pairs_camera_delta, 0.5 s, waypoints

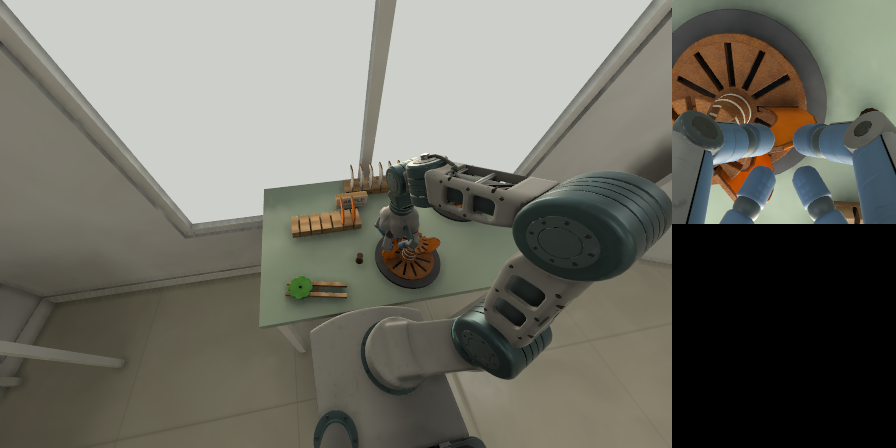R 182 51 697, 11 59 80, -79 -44 43, 27, tips 0 -23 157, 23 0 157, 0 23 157, -23 0 157. Base. Camera 724, 0 -60 -80

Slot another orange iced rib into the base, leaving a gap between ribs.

position x=-75 y=-86 z=+14 rotation rx=+1.7 ry=+21.4 rz=+38.6 grip=-6 thumb thumb_x=+0 thumb_y=+3 thumb_z=-1 index index_x=-5 index_y=+0 index_z=-2 middle middle_x=+0 middle_y=-6 middle_z=-2 ring ring_x=+5 ring_y=+0 ring_z=-2 | base forward=+0 left=+0 turn_left=+0.0
